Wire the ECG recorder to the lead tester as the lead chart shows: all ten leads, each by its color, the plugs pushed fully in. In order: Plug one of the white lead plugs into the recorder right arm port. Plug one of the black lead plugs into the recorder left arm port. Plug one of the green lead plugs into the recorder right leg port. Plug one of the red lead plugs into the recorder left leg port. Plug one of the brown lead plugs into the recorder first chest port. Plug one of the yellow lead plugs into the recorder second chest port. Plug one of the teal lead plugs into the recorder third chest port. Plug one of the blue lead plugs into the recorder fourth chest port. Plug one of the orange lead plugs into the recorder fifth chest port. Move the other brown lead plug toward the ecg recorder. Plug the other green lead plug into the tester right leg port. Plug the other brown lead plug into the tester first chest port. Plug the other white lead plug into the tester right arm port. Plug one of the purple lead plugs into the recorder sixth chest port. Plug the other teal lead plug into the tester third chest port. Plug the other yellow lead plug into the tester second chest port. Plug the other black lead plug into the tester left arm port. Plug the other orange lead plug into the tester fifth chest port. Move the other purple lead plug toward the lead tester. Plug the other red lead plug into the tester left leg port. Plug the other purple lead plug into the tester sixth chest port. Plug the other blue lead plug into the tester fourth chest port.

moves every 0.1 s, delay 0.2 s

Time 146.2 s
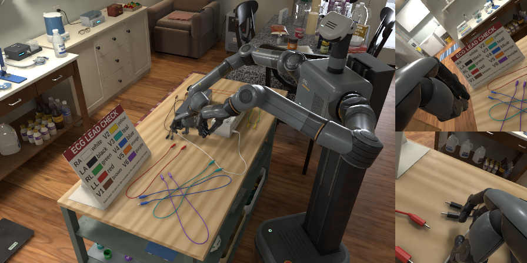C534 R477770642494595469413510548011t518527608i526566609m506544575r487540566e567673679 L509670505481598505594520471000t516458622i524448625m506449624r487448621e618651452

R484481502499497500500
R476500504499496500500
R481518503500497500500
R491528502500498500500
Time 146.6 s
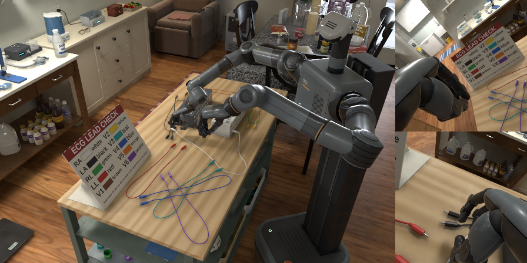C534 R475763642494595469412510547011t518527608i526566609m506544575r487540566e568671680 L510670505481598505594520471000t516458622i524448625m506449624r487448621e618651452

R499521501
hold
R501500500500500501500
hold
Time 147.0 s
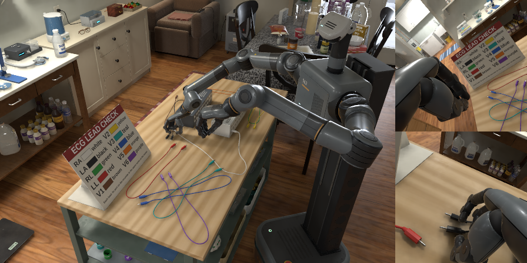C534 R469771643496595468410511543011t518527608i526566609m506544575r487540566e564678675 L509671505481598505594520471000t516458622i524448625m506449624r487448621e618651452

hold
R498504501500503500500
R498508501500505500500
R499508500500504500500
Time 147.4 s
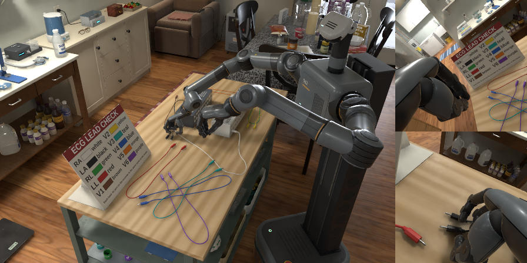C534 R469771643495594468410510543011t518527608i526566609m506544575r487540566e564678675 L510670505481598505594520471000t516458622i524448625m506449624r487448621e618651452

R500506500
R501503500
R503501500
R505500499
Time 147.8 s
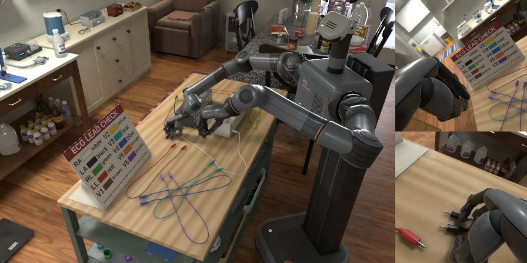C534 R468774643494594468413510548011t518527608i526566609m506544575r487540566e563680674 L510670505481598505594520471000t516458622i524448625m506449624r487448621e618651452

R505500499
R505500499
R505501499
R505502499
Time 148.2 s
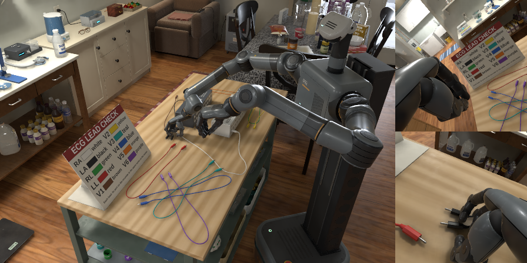C534 R470775643493594468413510548011t518527608i526566609m506544575r487540566e564679674 L510670505481598505594520471000t516458622i524448625m506449624r487448621e618651452

R505503499
R505504499
R505505499
hold
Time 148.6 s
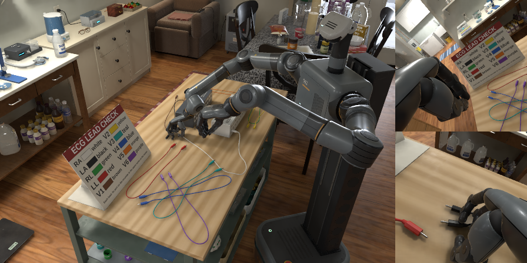C534 R472775642493594468413510548011t518527608i526565608m506544575r487540566e564679675 L510670505481598505594520471000t516458622i524448625m506449624r487448621e618651452

R502505500
Ri500502502
hold
Ri500503502
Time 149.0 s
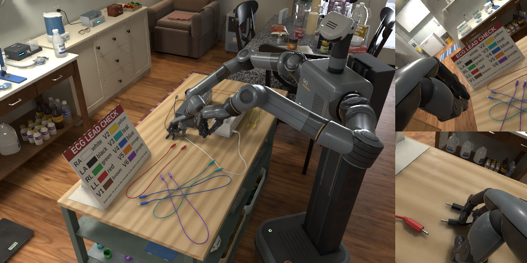C534 R473775642493594468413510548011t518527608i526564608m506544575r487540566e565678676 L510670505481598505594520471000t516458622i524448625m506449624r487448621e618651452

R502506500
R502509500i500503503
R502511500501500498500
R500501500500500500500
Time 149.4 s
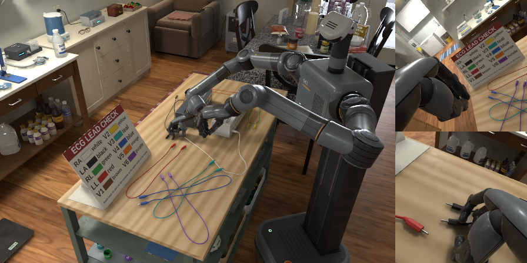C534 R473775642493594468413509548011t518527608i526565608m506544575r487540566e565678676 L510670505481598505594520471000t516458622i524448625m506449624r487448621e618651452

R500500500500500499500i500504504
hold
R501503500
hold
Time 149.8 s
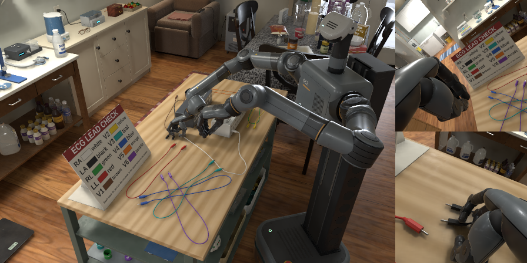C534 R473775642492594468413509548011t518527608i526566609m506544575r487540566e565678676 L510670505481598505594520471000t516458622i524448625m506449624r487448621e618651452

hold
hold
hold
Ri500501501
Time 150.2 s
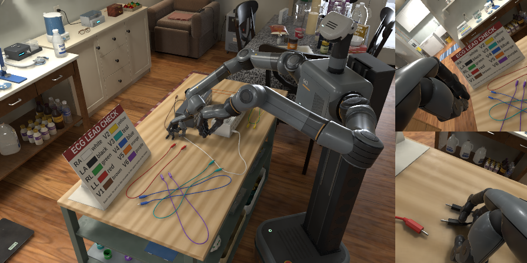C534 R473774642493595468413509548012t518527608i526567610m506544575r487540566e565678676 L510670505481598505594520471000t516458622i524448625m506449624r487448621e618651452

hold
R501503500t500505500i500494500
R501502500500500498500i500494499
R501502500i500494500
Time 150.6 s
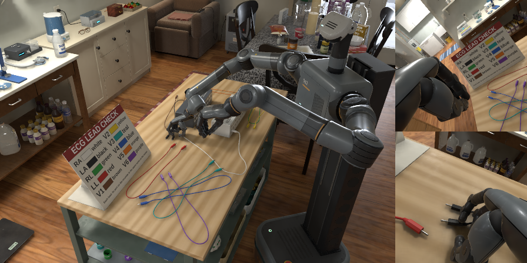C534 R473774642493595468413509548012t518527608i526566610m506544575r487540566e565678676 L510670505481598505594520471000t516458622i524448625m506449624r487448621e618651452

Ri500495500
Ri500495500
Rt500501500i500495500
Rt500503499i500495500
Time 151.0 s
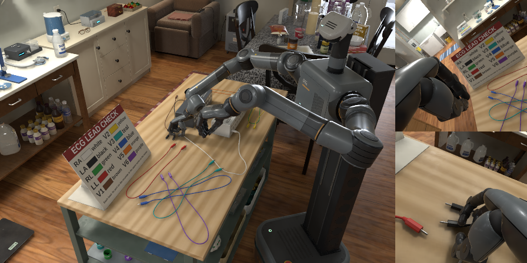C534 R473775642494595468413511548003t518532608i525559609m506544575r487540566e565678676 L510670505481598505594520471000t516458622i524448625m506449624r487448621e618651452

Rt500504500i500496501
Rt500505500i500495500
R500500500t500504500i500495499
Rt500504500i500496499
